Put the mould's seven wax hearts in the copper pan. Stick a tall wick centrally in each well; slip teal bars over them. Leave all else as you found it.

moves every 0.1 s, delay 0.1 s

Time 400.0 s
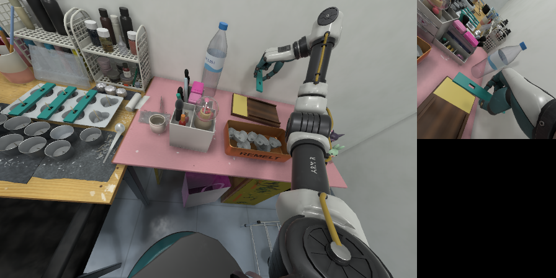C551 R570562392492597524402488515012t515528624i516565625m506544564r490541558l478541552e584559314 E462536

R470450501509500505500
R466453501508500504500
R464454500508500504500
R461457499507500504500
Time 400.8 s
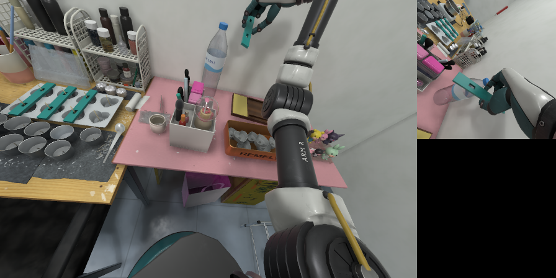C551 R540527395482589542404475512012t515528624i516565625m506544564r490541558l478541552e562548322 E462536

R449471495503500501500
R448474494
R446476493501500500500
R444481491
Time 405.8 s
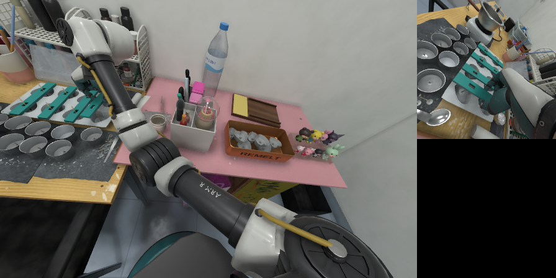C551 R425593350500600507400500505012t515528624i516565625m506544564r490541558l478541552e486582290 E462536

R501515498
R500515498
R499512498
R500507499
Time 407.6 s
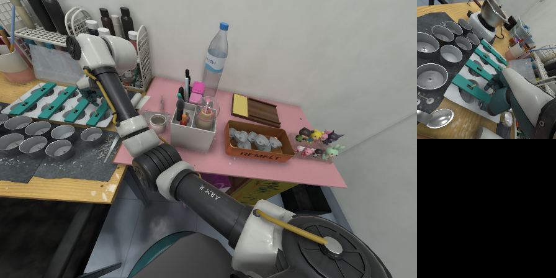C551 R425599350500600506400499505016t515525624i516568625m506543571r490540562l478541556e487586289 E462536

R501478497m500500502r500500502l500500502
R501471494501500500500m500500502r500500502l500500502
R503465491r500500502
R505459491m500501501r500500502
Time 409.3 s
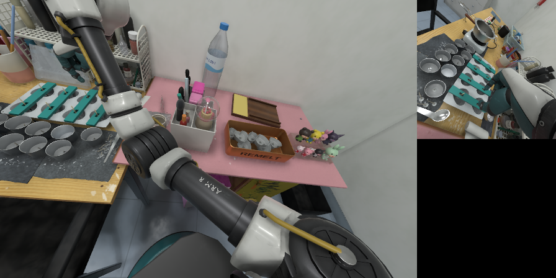C551 R426573346500600507400499505017t515525624i515569625m506544574r490540566l479540559e483573292 E462536

R492484497
R496491497
hold
R500498499
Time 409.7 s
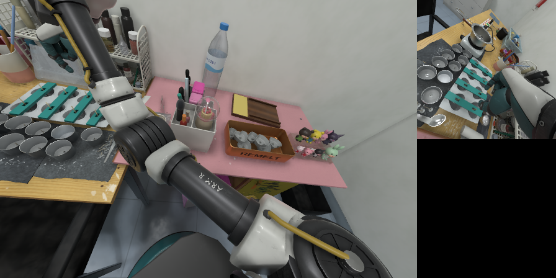C551 R423567346500600507400499505017t515525624i515569625m506544574r490540566l479540559e482567292 E462536

R500498499
hold
hold
hold
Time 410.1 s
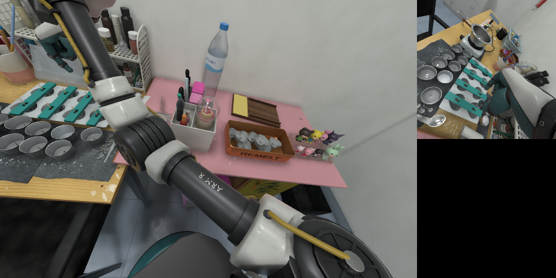C551 R423566346500600507400499505017t515525624i515569625m506544574r490540566l479540559e481566292 E462536

hold
hold
hold
hold
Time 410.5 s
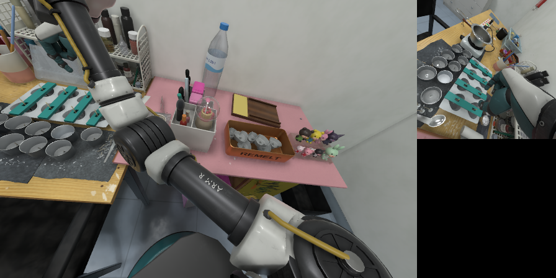C551 R423566346500600507400499505017t515525624i515569625m506544574r490540566l479540559e482567292 E462536

done
